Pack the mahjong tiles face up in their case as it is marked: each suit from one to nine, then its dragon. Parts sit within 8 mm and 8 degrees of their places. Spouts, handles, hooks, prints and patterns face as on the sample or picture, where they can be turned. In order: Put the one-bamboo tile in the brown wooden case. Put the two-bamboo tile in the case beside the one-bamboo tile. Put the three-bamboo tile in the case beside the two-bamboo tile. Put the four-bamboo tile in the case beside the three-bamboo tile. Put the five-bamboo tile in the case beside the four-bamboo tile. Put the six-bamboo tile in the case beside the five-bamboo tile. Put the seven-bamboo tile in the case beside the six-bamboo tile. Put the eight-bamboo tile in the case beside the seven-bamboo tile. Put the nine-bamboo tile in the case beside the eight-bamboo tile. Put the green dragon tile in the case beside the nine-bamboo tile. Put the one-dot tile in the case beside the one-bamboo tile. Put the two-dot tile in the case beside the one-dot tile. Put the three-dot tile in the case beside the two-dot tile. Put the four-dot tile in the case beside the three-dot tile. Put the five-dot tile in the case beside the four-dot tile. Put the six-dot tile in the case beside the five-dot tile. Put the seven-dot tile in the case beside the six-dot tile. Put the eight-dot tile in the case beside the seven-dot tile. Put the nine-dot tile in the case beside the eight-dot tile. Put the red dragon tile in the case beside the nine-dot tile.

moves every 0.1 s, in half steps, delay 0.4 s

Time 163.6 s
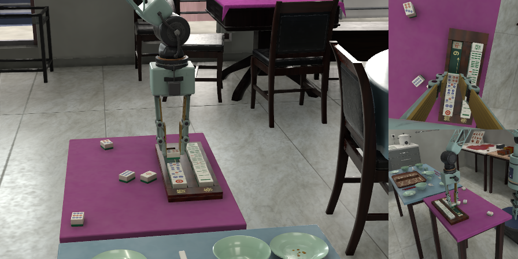C519 R484659678500600500599500515037e402493650

R499516502
R500524500
R498524499
R500520496
R500516496
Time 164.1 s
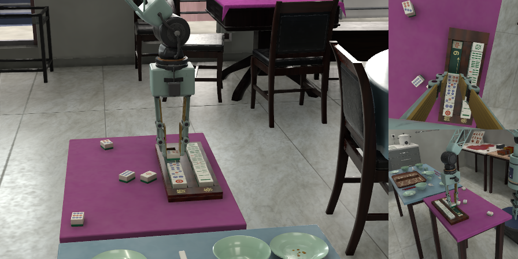C519 R484660678500600500599500514037e403494651

R501508498
R500506500
hold
hold
hold
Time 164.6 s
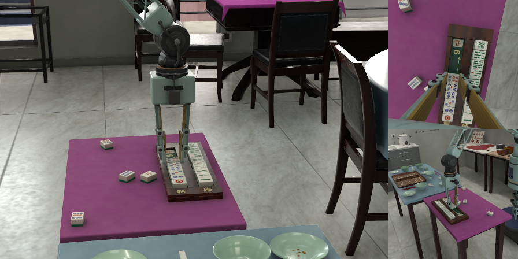C519 R484665677500600500599500514037e404497651

R500500500500500500517
hold
hold
hold
hold
hold
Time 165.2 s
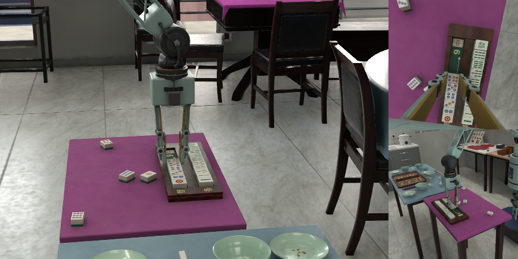C519 R484666677500600500599500514038e405498651

R500498500
R500492500
R500484500
R492476505500506500500
R483474513500514500500
R466480529500526500500
R450490545500536500500
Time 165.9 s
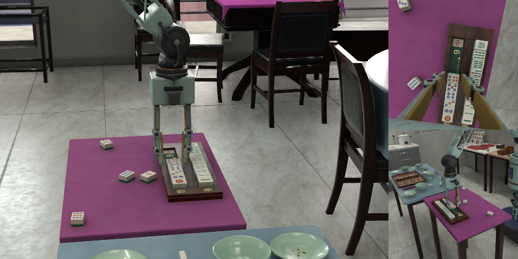C519 R484665677500600500599500514055e404497651

R433496558499542502500
R423498566499544502500
R420500568502546501500
R420498568502546501500
R421500567501546503500
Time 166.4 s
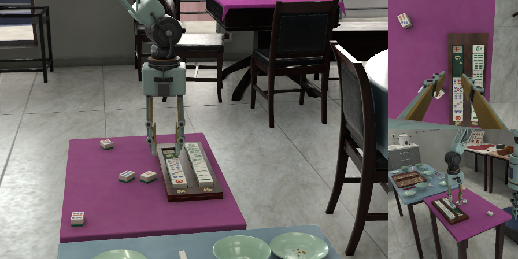C519 R477660683501600500600499496055e399491654

R420500568501544503500
R420500568501544503500
R420500568501546503500
R423502566501546503500
R426504561502544504500
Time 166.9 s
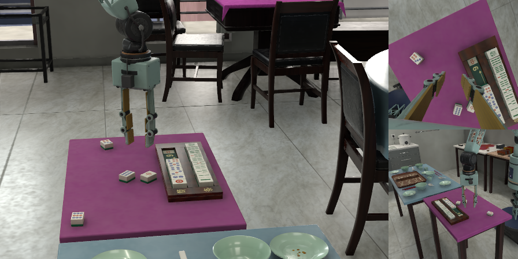C519 R456660701501600500589499455055e389483668

R441514548502538504500
R460520536501530503500
R477518519501518503500
R491510507502508504500
R500504500
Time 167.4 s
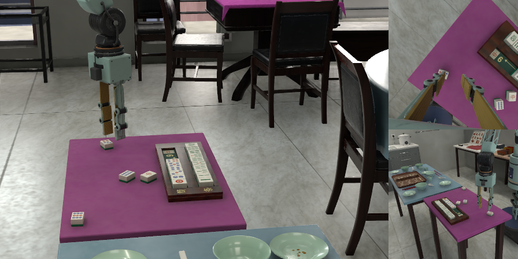C519 R435660719501600499563499422055e378479681

R501502498502500501500
R500500500
hold
hold
hold
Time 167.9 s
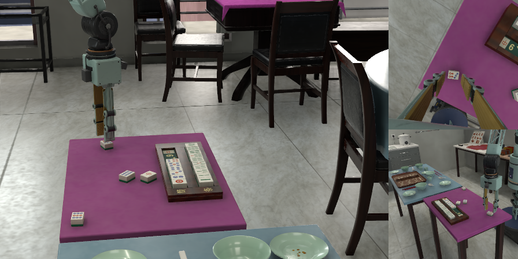C519 R429664724500600500550500413055e376481685

R500510500
R498522499
R500526500
R500522500500500500460
R500514500500500500460
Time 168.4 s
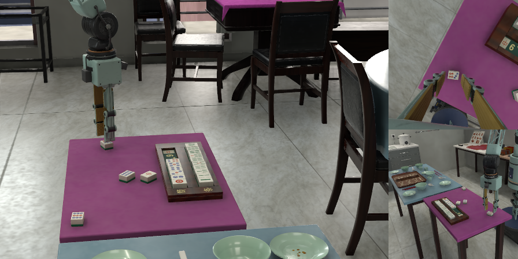C519 R429664724500600500550500413055e376481685

R500506500500500500460
R500500500500500500460
R500500500500500500490
R500500500501500498490
R500498500501500498490
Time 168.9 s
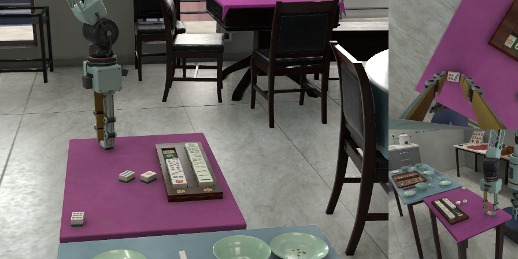C519 R429669723500600500550500413043e378485687

R500498500500500500500
hold
hold
hold
R500488500
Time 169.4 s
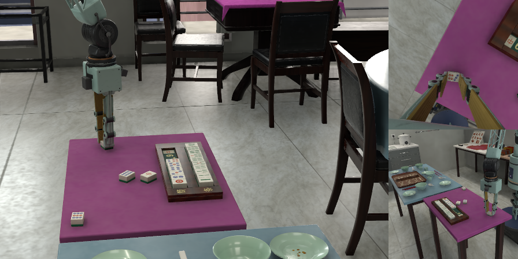C519 R429669723500600500550500413037e378484687

R500476500
R502460497500506500500
R509454493500514500500
R525456482499532502500
R542468472499552502500
